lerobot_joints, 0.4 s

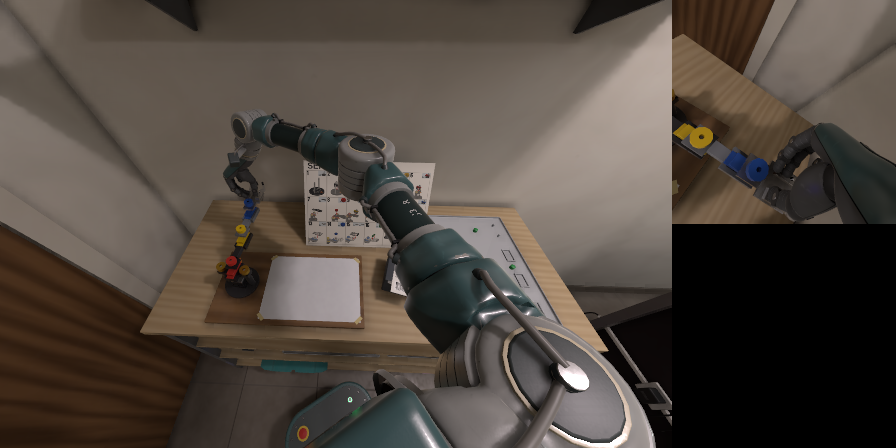R joints 85 17 -87 45 98 -64 -30, 709 -57 211, -11 -16 -98, 57 80 -19, 15, tips 15 29 125, 23 59 123, 6 61 124, -10 41 65, -21 39 59. Torso joints 768. Base. Head -29 50. Camera 120 -39 686, 56 -31 -77, -49 -87 0
{"j1.pos": 84.9, "j2.pos": 17.4, "j3.pos": -87.5, "j4.pos": 45.1, "j5.pos": 98.2, "j6.pos": -64.2, "j7.pos": -29.9, "grip.pos": 16, "thumb_x.pos": 14.9, "thumb_y.pos": 29.5, "thumb_z.pos": 124.7, "index_x.pos": 23.0, "index_y.pos": 59.0, "index_z.pos": 123.2, "middle_x.pos": 6.3, "middle_y.pos": 60.6, "middle_z.pos": 123.9, "ring_x.pos": -9.8, "ring_y.pos": 40.7, "ring_z.pos": 65.4, "little_x.pos": -21.0, "little_y.pos": 39.3, "little_z.pos": 59.3, "t1.pos": 768.5, "forward.pos": 0.0, "left.pos": 0.0, "turn_left.pos": 0.0, "pan.pos": -29.1, "tilt.pos": 49.9}

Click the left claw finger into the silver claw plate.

{"j1.pos": 84.9, "j2.pos": 17.1, "j3.pos": -90.1, "j4.pos": 44.2, "j5.pos": 100.1, "j6.pos": -63.4, "j7.pos": -30.7, "grip.pos": 24, "thumb_x.pos": 14.8, "thumb_y.pos": 29.6, "thumb_z.pos": 124.6, "index_x.pos": 24.5, "index_y.pos": 67.5, "index_z.pos": 126.2, "middle_x.pos": 6.0, "middle_y.pos": 68.0, "middle_z.pos": 126.6, "ring_x.pos": -9.8, "ring_y.pos": 40.7, "ring_z.pos": 64.8, "little_x.pos": -21.6, "little_y.pos": 39.3, "little_z.pos": 59.4, "t1.pos": 767.4, "forward.pos": -0.1, "left.pos": 0.0, "turn_left.pos": 0.0, "pan.pos": -29.0, "tilt.pos": 50.0}
